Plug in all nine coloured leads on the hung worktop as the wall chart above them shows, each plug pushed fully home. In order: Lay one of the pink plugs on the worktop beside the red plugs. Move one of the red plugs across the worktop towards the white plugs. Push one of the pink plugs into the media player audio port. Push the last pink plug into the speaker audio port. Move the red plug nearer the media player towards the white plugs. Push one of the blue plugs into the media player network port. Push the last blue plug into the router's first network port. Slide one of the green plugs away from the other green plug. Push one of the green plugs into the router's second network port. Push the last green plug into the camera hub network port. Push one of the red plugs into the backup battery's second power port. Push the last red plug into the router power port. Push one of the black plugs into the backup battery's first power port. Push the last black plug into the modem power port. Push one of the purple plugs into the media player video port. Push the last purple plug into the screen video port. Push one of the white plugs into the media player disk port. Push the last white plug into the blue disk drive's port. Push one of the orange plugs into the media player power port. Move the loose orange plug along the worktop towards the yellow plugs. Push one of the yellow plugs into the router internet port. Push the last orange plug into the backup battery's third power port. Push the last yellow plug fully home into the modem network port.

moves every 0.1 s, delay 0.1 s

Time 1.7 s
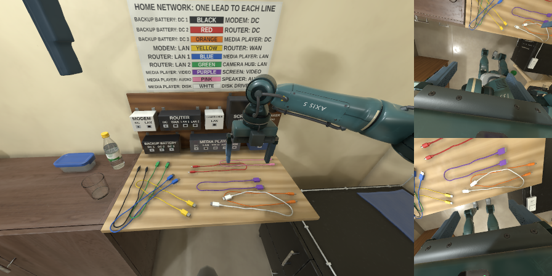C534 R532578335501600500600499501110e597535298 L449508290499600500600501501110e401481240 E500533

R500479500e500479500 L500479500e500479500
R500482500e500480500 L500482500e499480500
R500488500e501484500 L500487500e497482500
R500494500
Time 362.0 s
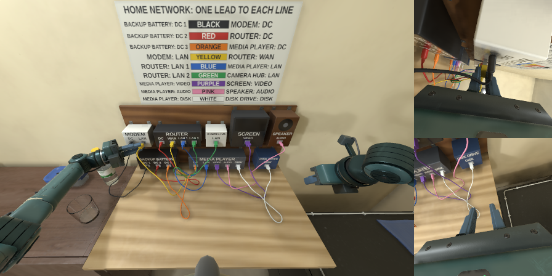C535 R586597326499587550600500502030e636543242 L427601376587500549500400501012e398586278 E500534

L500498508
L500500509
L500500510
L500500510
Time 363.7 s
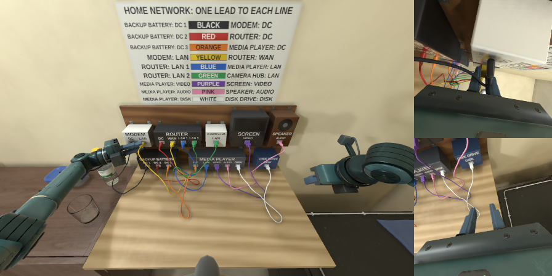C535 R586597326499586550600500502030e636543243 L428600379586500551500400500012e400586280 E500534

L501500512499496500500
L500500512499497501500
L500500512499497501500
L500500511
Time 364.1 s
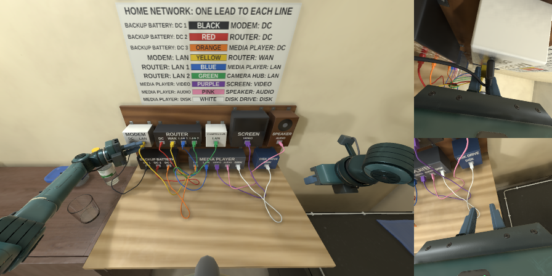C535 R586597327499586550600500502030e635543243 L428600380585500553500400500012e400587279 E500534

hold
hold
L500502503500500500500
hold
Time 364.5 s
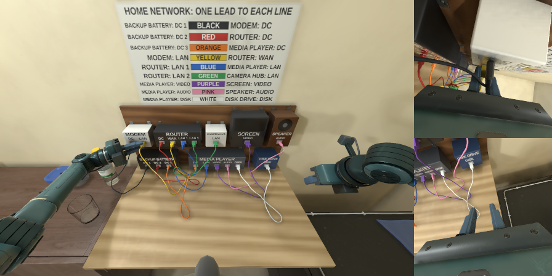C535 R586597327499586550600500502030e635543243 L428600380584500555500400500012e399587279 E500534

hold
hold
L500501501500500500500
hold
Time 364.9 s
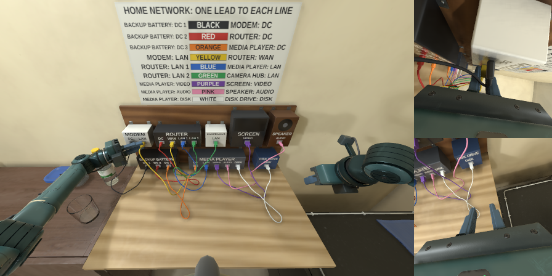C535 R586597326499586550600500502030e635543243 L428600379583499555499400499012e399588278 E500534

hold
hold
L500500501500500500500
hold
hold
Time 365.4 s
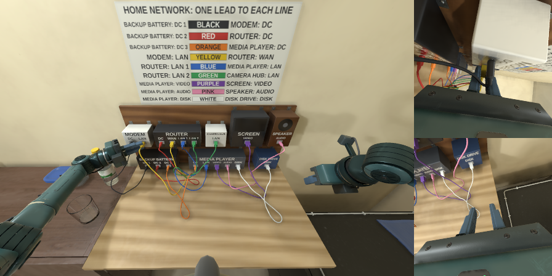C535 R586597326499586550600500502030e635543242 L428600379583498556499400498012e399589276 E500534

hold
L500500500500501500512
hold
L500499502
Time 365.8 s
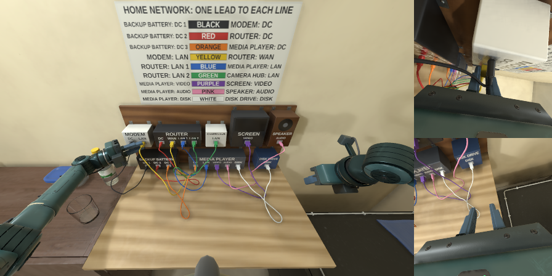C535 R586597326499586550600500502030e635543242 L428601379582497556499400498018e399589276 E500534

hold
hold
R497498501 L497500500499500501500
R493496503 L493499500497500502500
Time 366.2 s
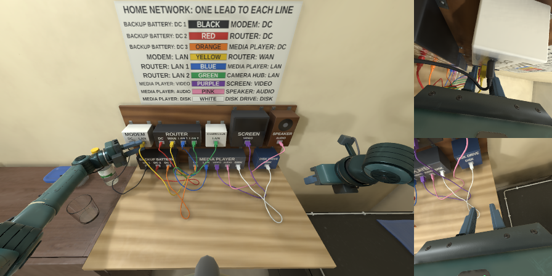C535 R586597326499587550600500502030e636543242 L428600379583497556499400497024e399589276 E500534

R486491507 L489498493497501506500
R478486510501500500500 L487497481499501511500
R470481514 L489497475500500516500
R464477517501500500500 L493495474500500518506
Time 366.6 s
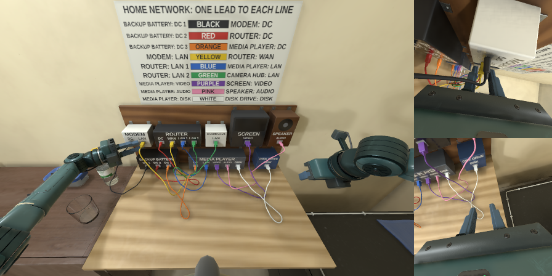C535 R580594329499586551600500502030e634540248 L424600375583506556507400500024e394587272 E500534

R461475519501500500500 L499494477499500518500
R459474519e479476542 L504493481499501519500
R459474519502500500500e477477539 L509492484500501519500
R460475519e475478536 L511489486500500519500
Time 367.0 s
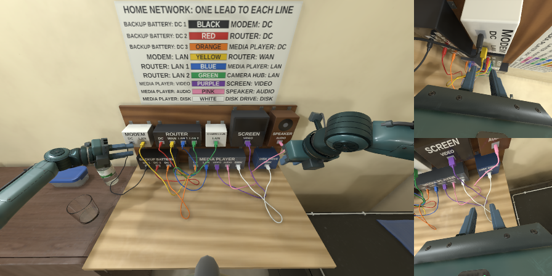C535 R564583336499586552600500502030e627532266 L423597366578529555534406501030e382580260 E500534

R463477517e474481532 L513489487499500519500
R468479515501500501500e476483525 L514488488499501519500
R476485512 L514488489500501519500
R484490508 L515487490500500519500
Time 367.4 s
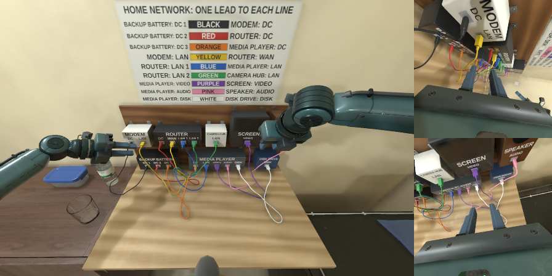C535 R549574343500585553600500501030e616523280 L428592361567550555559419501030e376570257 E500534

R492495503 L516486490500500519500
R497497501 L515486490499500519500
L514487490499500519500
L515486491500500519500
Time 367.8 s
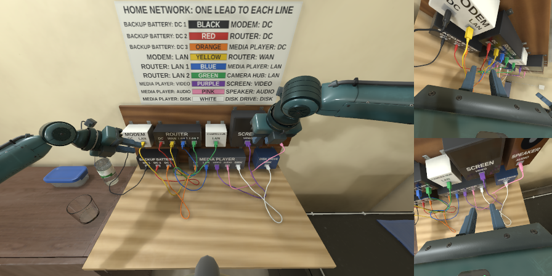C535 R544571346499585553600500501030e612521283 L435586356551566555579438501030e374563260 E500534

L515486491500501519500
R501501500 L514485491499501519500
L514485490499500519500
L514485490500500519500
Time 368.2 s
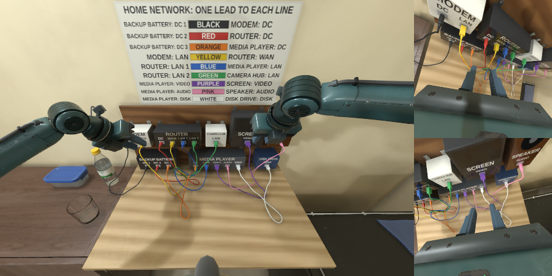C535 R544571346499584554600500501030e612521283 L441580352531578554593462501030e378561268 E500534

L514485491500500518500
L514485491499500518500
L512487492499500516500
L508490494500500512500
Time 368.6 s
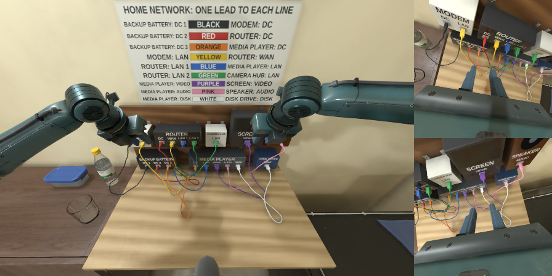C535 R544571346499584554600500501030e612521283 L447574349509584554599489502030e385557280 E500534

L504495497500500506500
L502498499500500502500
hold
L500500500
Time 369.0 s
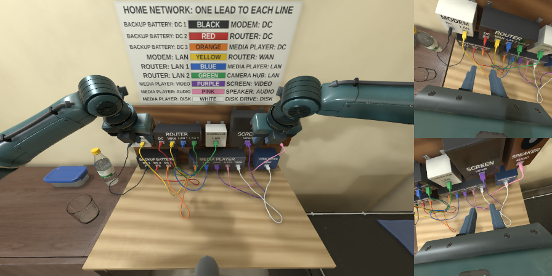C535 R544571346499584554600500501030e612521283 L450571347499584554600500502030e389555285 E500534

hold
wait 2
L496503503500500500506e498497498
L491505507
L483510514499500500500
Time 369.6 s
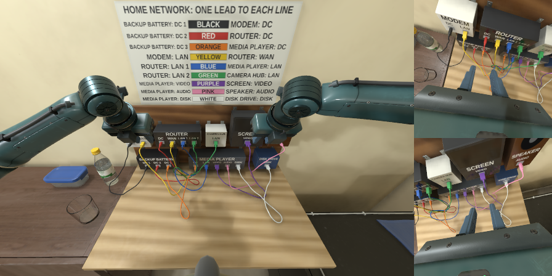C535 R544571346499584554600500501030e612521283 L448571348499585553600500502036e389554285 E500534

L477514520
L470519525498500500500
L466521529498500500500
L467524531498500500500
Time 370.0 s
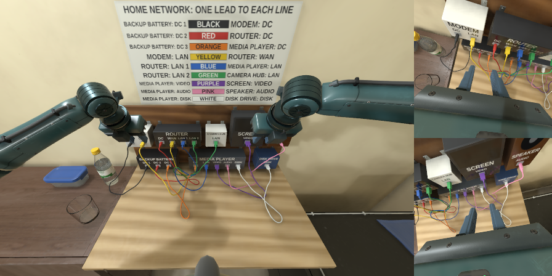C535 R544571346499584554600500501030e612521283 L438578357499586551600500502036e386556281 E500534

L471525533
L483526531499500500500
L493525528
L499519521
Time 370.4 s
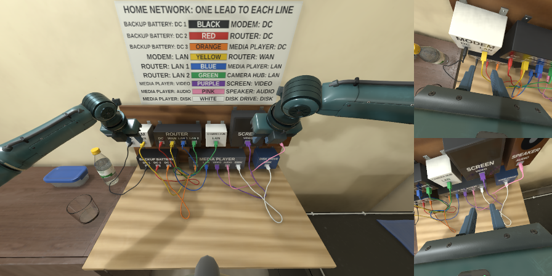C535 R544571346499584554600500501030e612521283 L427589370499587549600500502036e387559281 E500534

L501512513
L501505506
hold
hold
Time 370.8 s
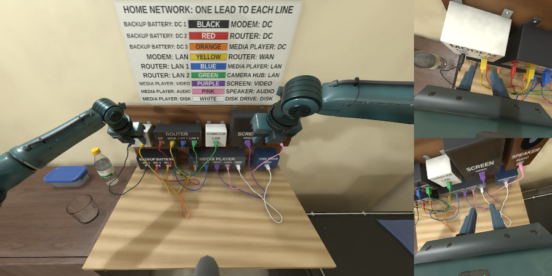C535 R544571346499584554600500501030e612521283 L427593375499587549600500502036e390561284 E500534

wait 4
L500503503
L500507505
L500511507
L500512508
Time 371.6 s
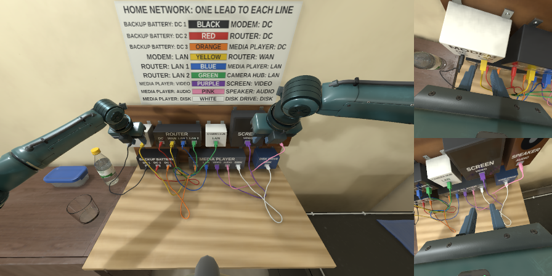C535 R544571346499584554600500501030e612521283 L427594376499587550600500502036e391562285 E500534

L500511507
L500509505
L500506503
hold
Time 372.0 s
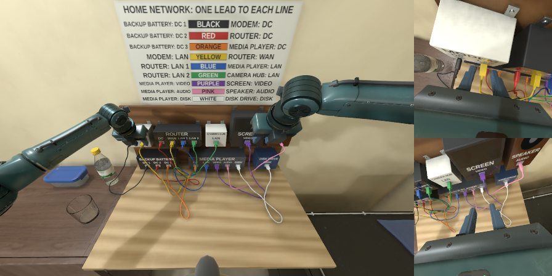C535 R544571346499584554600500501030e612521283 L427599378499587549600500502036e392563286 E500534

hold
L499499500500500500464
hold
hold
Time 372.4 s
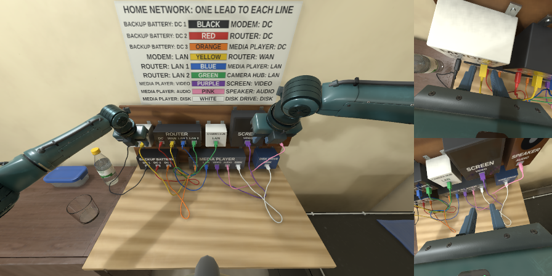C535 R544571346499584554600500501030e612521283 L427600379499587549600500502034e393563286 E500534

L500500500
hold
hold
hold
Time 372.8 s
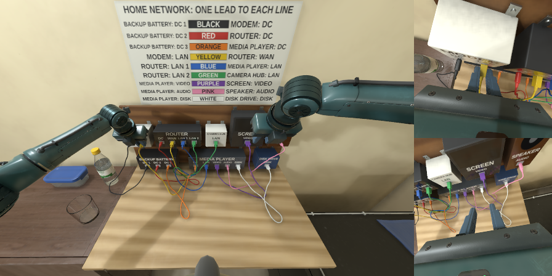C535 R544571346499584554600500501030e612521283 L427599379499587549600500502014e393563286 E500534

hold
L500500501
L500500502
L500500504
L500500507
L500500508
L500500509e502497502
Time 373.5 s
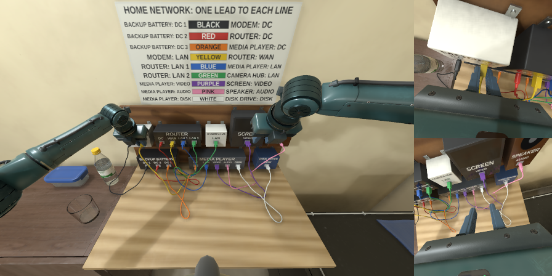C535 R544571346499584554600500501030e612521284 L427599380499588548600500502014e393563287 E500534

L500500511e502497502
L500500513503500499500
hold
L500502502500500500500
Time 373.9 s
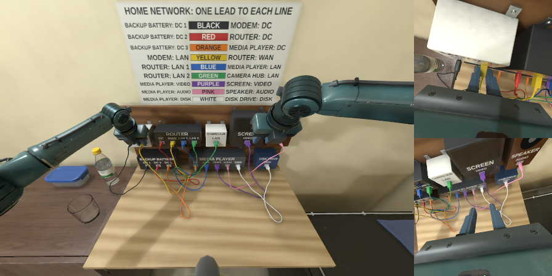C535 R544571346499584554600500501030e612522284 L427599380499588547600500501014e394562289 E500534

hold
hold
hold
hold
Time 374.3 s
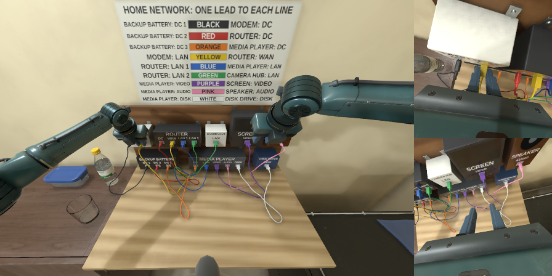C535 R544571346499584554600500501030e612521284 L427599379499588547600500501014e394562288 E500534

hold
L500501501
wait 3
L500500500
hold
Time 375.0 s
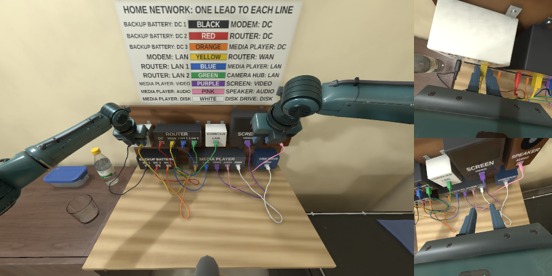C535 R544571346499584554600500501030e612521283 L427599379499588547600500501014e393562287 E500534

hold
hold
L500500500500500500512
hold
hold
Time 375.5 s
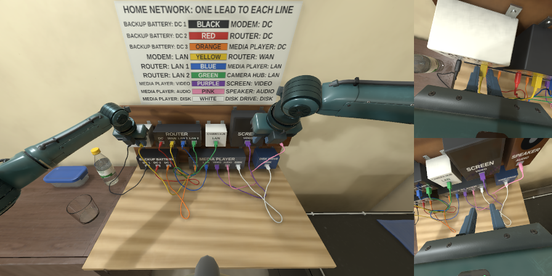C535 R544571346499584554600500501030e612521283 L427599379499588547600500501022e393562287 E500534

hold
hold
L500498497
L500495493
L500490482
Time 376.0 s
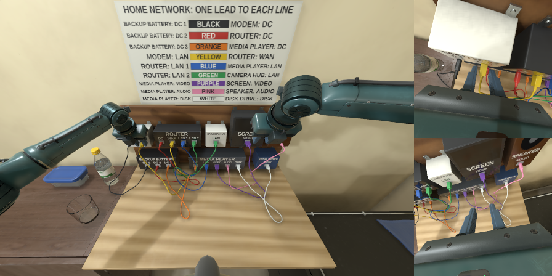C535 R544571346499584554600500501030e612521283 L427599378499588547600500501026e393562287 E500534

L502486472
L508481465
L516477463500500500504
L524473466501500500500
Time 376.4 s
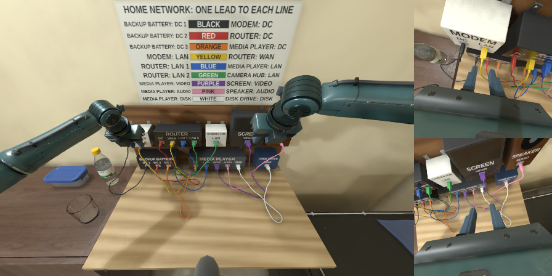C535 R544571346499584554600500501030e612521283 L430592366499588548600500501026e388561282 E500534

L528471470
L529469472501500501500
L528470473
L526473476501500500500
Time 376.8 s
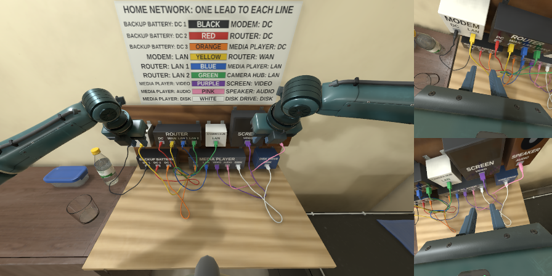C535 R544571346499584554600500501030e612521283 L441579354498587550600501501030e386558281 E500534

L522478481e506489509
L515485487501500500500
L509491492
L504496496
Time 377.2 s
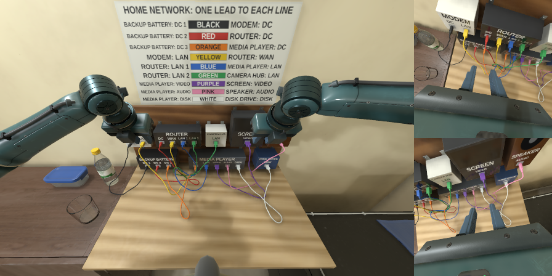C535 R544571346499584554600500501030e612521283 L449571346499586551600501502030e389554285 E500534

hold
hold
hold
hold
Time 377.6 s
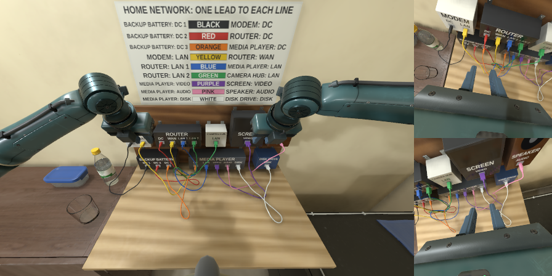C535 R544571346499584554600500501030e612521283 L449571346499586551600501502030e389554285 E500534

hold
hold
hold
hold
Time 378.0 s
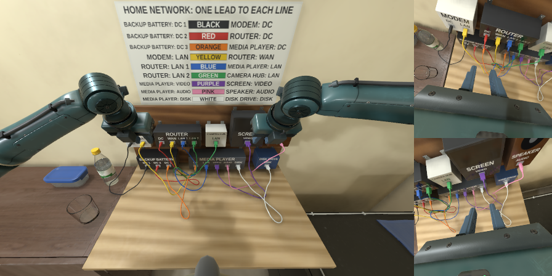C535 R544571346499584554600500501030e612521283 L449571346499586551600501502030e389554285 E500534

hold
hold
hold
hold
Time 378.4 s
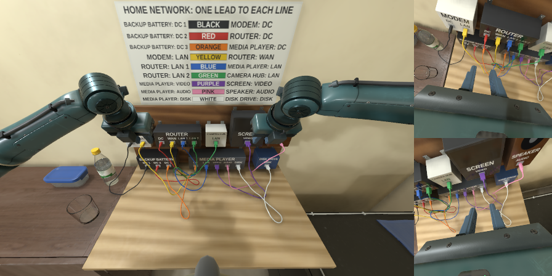C535 R544571346499584554600500501030e612521283 L449571346499586551600501502030e389554285 E500534

done
